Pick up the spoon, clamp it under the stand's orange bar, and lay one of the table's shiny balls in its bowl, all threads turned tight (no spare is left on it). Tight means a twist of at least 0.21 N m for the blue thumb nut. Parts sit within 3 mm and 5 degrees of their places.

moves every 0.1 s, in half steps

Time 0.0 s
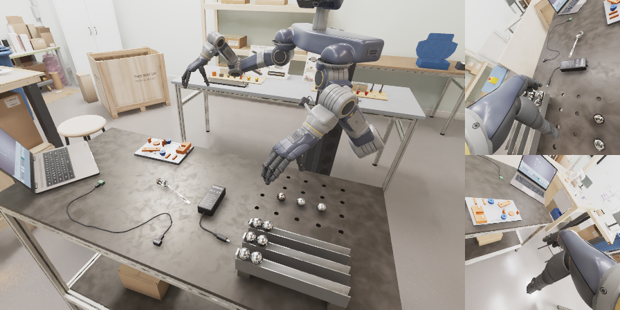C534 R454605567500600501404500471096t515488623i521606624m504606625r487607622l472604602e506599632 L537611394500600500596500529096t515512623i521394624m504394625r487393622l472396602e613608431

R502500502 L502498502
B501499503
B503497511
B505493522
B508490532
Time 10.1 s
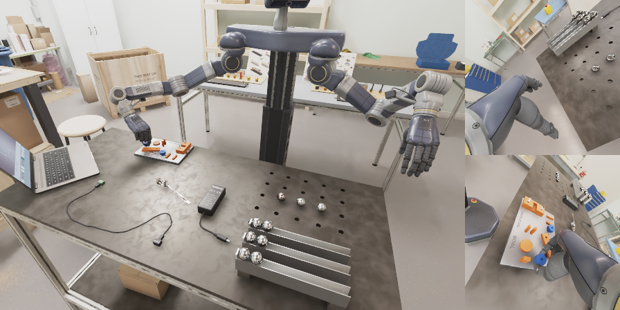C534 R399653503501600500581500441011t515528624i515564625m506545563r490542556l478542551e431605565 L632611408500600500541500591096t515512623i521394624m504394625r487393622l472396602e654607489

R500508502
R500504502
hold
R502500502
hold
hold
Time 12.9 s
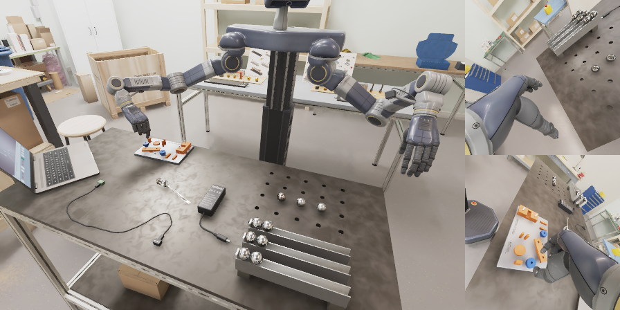C534 R399641503500600500581500441021t515522624i515571625m507544574r490540566l478539560e430602565 L632611408500600500541500591096t515512623i521394624m504394625r487393622l472396602e654607489

Rt500492502i500510502
Rt500480501i500521501
Rt500472499i500526499
Rt500474497i500524496
hold
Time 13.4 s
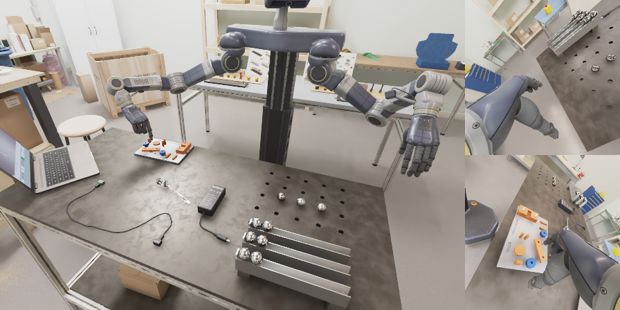C534 R399641503500600500581500441065t515492624i515602625m507544574r490540566l478539560e430602565 L632611408500600500541500591096t515512623i521394624m504394625r487393622l472396602e654607489

hold
hold
hold
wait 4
R515498479498514502500t500506502i500494502
R533500454498530504500t500515501i500483500e511528515
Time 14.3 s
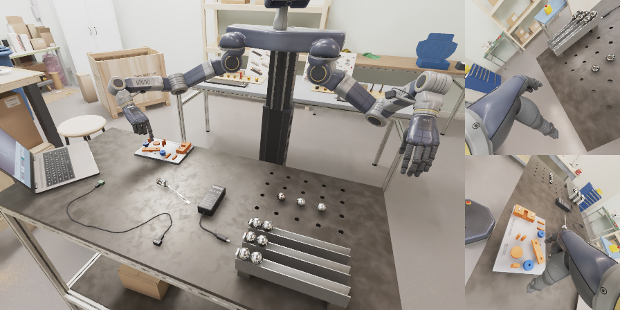C534 R401641499499600499576500435068t515491624i515602624m507544574r490540566l478539560e430603566 L632611408500600500541500591096t515512623i521394624m504394625r487393622l472396602e654607489

R547502431498546506500t500516499i500482496
R556500415498556506500t500511498i500487493
R562500408496560506500t500507494i501488484
R562500404496562506500t501510487i502489487
R562500404495562508500t501510485i502490491e516524475
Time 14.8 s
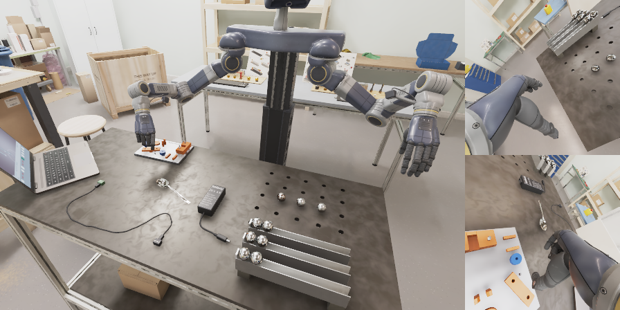C534 R416642475493600500532502405033t516512616i516576609m507544574r490540566l478539560e436614566 L632611408500600500541500591096t515512623i521394624m504394625r487393622l472396602e654607489

R562502404497562508500t501511488i501491498e510512463
R562502404499562508500t501511494i500495500
R562502402499562508500t501510498i500495500
R560502402499562508500t500505499i500499499
R560504404501560508500t500499499i501497498m500500499r500500499l501500499
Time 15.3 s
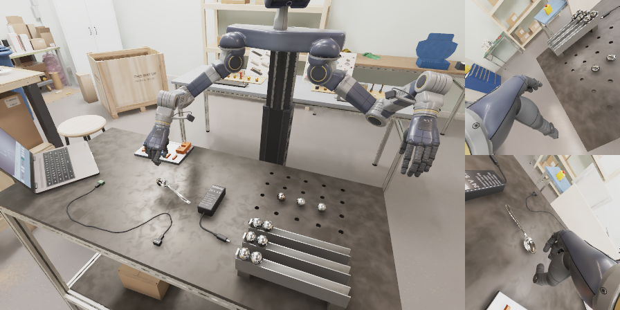C534 R432643448488599506475503403017t517525606i517569608m507544574r490540566l478539560e439615548 L632611408500600500541500591096t515512623i521394624m504394625r487393622l472396602e654607489

R558504406503560508500t500497500i501497500m499500500r500500499l501500500
R554504411503556508500t500502500i500497501r500501500
R542510433501544508500r500500501e543470401
R529520456502530506500t501504500e536480434
R511526481500518504500t500501500i500498499r500500499e524494465
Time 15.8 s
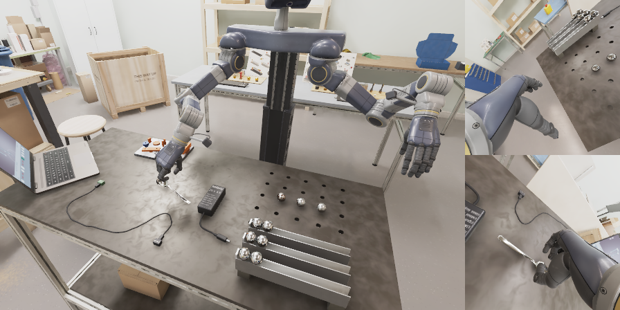C534 R444646429486598514439502421014t517526606i517566608m506544574r490540567l479539560e449608521 L633611407500600500541500591096t515512623i521394624m504394625r487393622l472396602e654608489

R502524496t501503499i501495498m501500498r500500497l500500498
R498518502t500500499i500499500m501500500r500500499l499500500
Rt500501500i500501500m500500501r500500501l500500501
Rl500500501
hold
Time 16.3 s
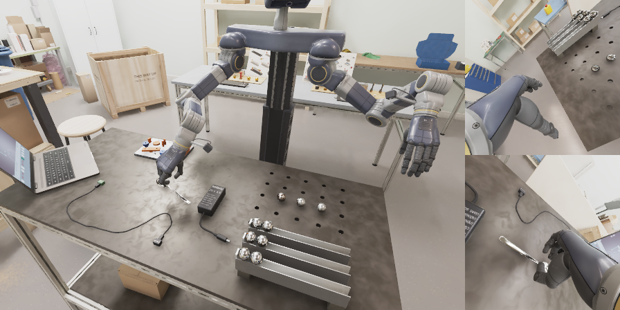C534 R444649429486598513437501422012t517528606i518565607m506544574r490540566l478539560e450609520 L633611408500600500541500591096t515512623i521394624m504394625r487393622l472396602e654607490

R500500504
hold
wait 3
R498498504
hold
hold
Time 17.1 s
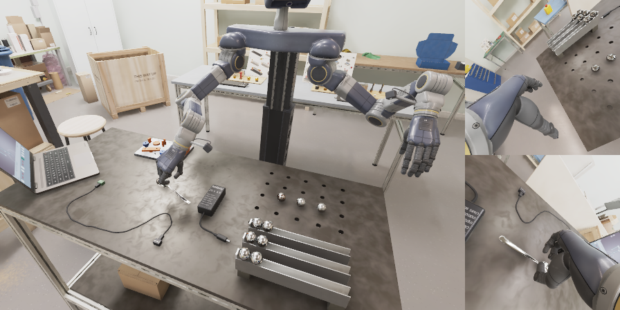C534 R444649429486598513437501422012t517528606i518566607m506544574r490540566l478539560e450609520 L633611407500600500541500591096t515512623i521394624m504394625r487393622l472396602e654607490

hold
R496520500
R492542497502502500500
R492548497
R494542500
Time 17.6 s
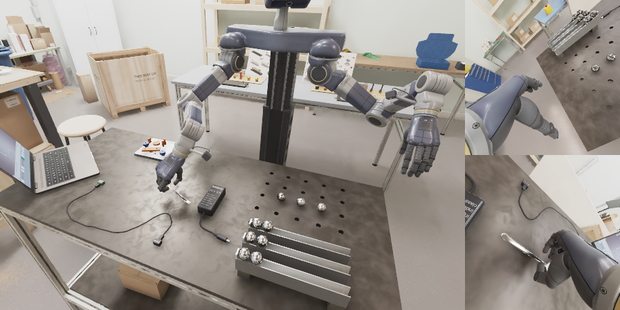C534 R442658428486598515437502423012t517528606i518566607m506544574r490540566l478539560e452611519 L633611407500600500541500591096t515512623i521394624m504394625r487393622l472396602e654607490

R498530502
R500520504
R500514504
R500512504
R500506502
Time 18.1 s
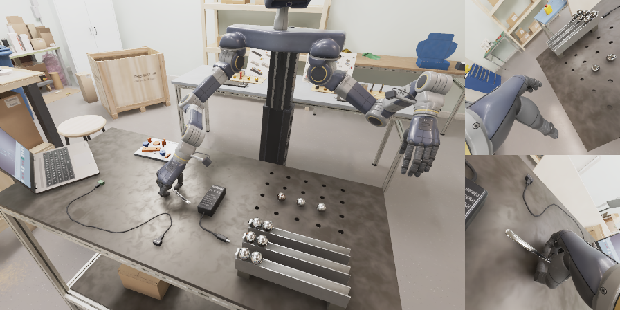C534 R442663428485598514437502423012t517528606i518565607m506544574r490540566l478539560e453613520 L633611408500600500541500591096t515512623i521394624m504394625r487393622l472396602e654607490

hold
R500502502
Ri499501501
hold
R500502504i499502502
R500500504t500504500i500497501 L494498504
R500492504500500498500t500505500i500496501 L473500512500506500500
R502484502 L449502519500514500500
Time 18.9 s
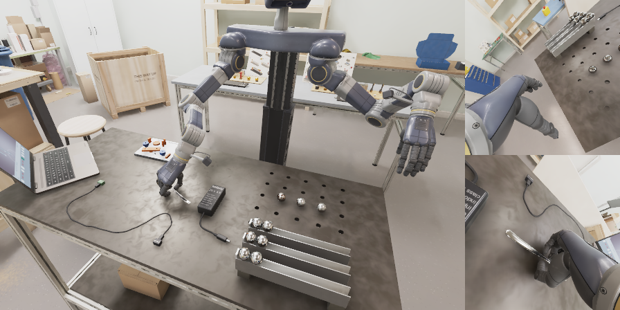C534 R443662428486598514437502423007t517531606i518563608m506543574r490540566l478539560e453613520 L629611409500600500544500590096t515512623i521394624m504394625r487393622l472396602e654608489

R500484502i501495500 L428504525500520500500
Rt501502500i501495500 L420504529500522500500
Ri501495500 L418504529500522500500e489510491
Rt500502500i500495500 L416506529500522500500
Rt499503500i500495500 L416506531500522500500
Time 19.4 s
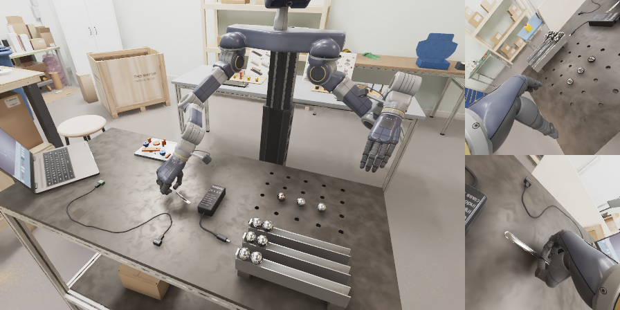C534 R443660428486598514437502423000t518534606i519556608m506543574r490540566l478539560e453612520 L607613416500600500562500579096t515512623i521394624m504394625r487393622l472396602e650612487

Rt500503500i501495500 L416506529500522500500
Rt500503500i501495499 L416506529500522502500
Rt500499500i500499499 L416504529500522502500e481504477
Rt500502498i500497498m500500499r500500499l501500499 L416504529500522500500e482500475
Ri500497497m500500497r500500497l501500497 L416504529500522500500e478500473
